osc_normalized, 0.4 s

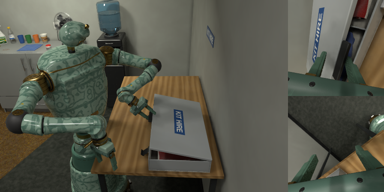R 519 -242 215, 14 1 -99, -99 0 -14, 90. L 430 198 181, 61 40 -69, -56 -39 -73, 45. Base. Camera 1133 -685 997, -55 65 -52, 78 63 -5

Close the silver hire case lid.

[0.000, 0.000, 0.000, 0.000, 0.000, 0.000, -0.64, 0.010, 0.007, -0.025, 0.011, -0.007, 0.000, 0.18, 0.000, 0.000, 0.000]
